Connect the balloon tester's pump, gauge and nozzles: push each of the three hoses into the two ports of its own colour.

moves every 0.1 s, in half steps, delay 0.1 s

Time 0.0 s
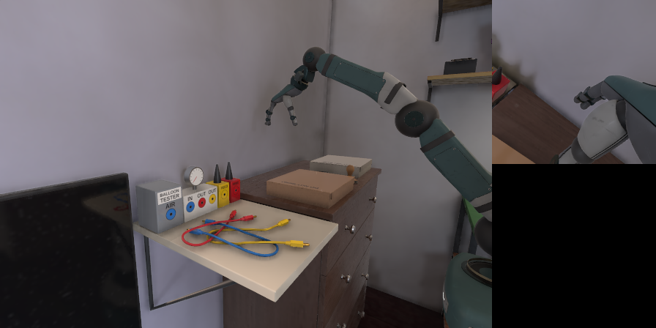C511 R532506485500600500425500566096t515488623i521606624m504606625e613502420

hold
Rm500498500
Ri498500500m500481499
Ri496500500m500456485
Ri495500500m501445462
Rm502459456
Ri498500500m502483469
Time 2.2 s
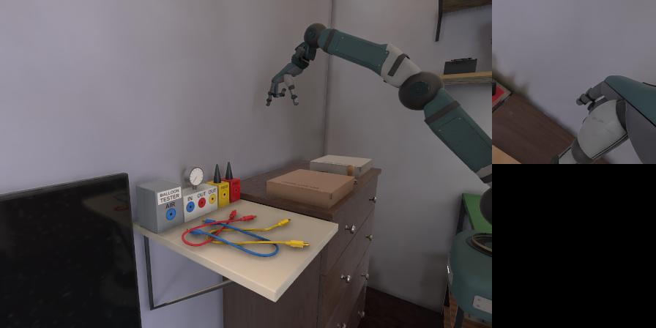C511 R532489485500600500425500566072t515488623i516605624m506544574e613484420

hold
hold
B500500501
B500500507
B500500515
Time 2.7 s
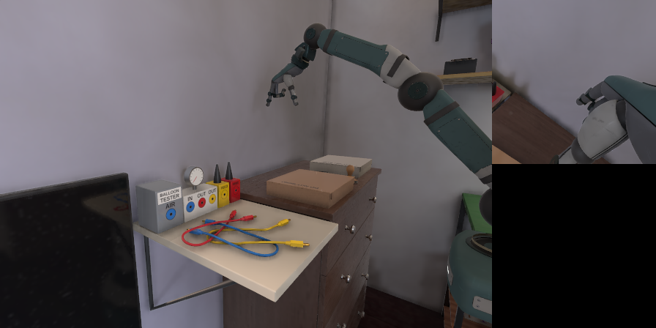C511 R532489485500600500424500565072t515488623i516605624m506544574e613485420

B500500524
B500500532
B500500541
R499500497 B500500548
B500500555
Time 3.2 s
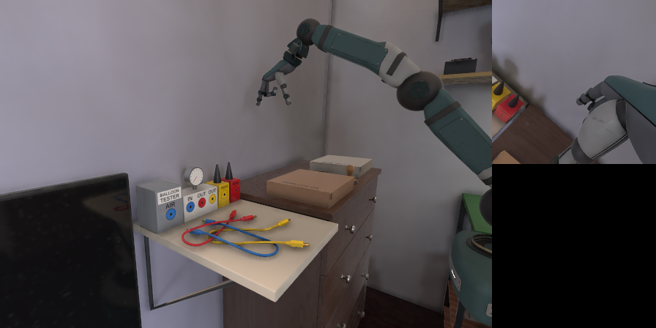C511 R521489470500600499418500557072t515488623i516605624m506544574e610485415

B500500562
B500500568
B500500573
B500500577
B500500581
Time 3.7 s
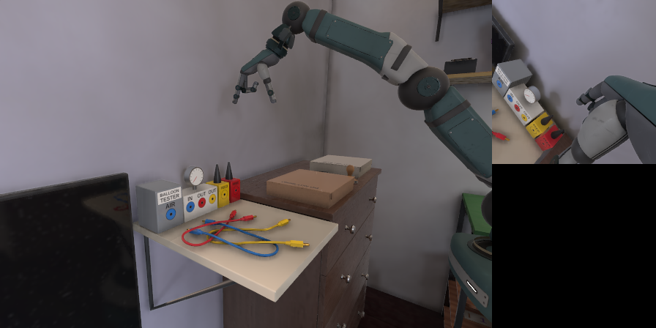C511 R503489434500600499407500536072t515488623i516605624m506544574e602485402

R499498497 B500500584
B500500587
B500500588
B500500589
B500500588
